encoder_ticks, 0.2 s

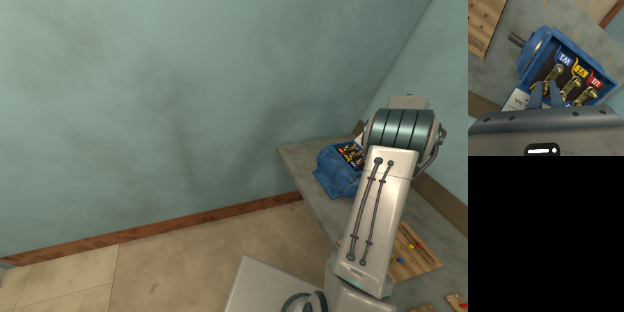R joints -3 46 -27 71 21 68 169, 671 -131 206, 1 0 -100, 23 97 0, 13. Torso joints 545. Base. Camera -3 181 749, 64 26 -73, 38 -92 0
2013,2572,1736,2852,2288,2820,3967,13,545,0,0,2048

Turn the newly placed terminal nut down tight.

2000,2583,1706,2845,2309,2831,4011,0,545,0,0,2048
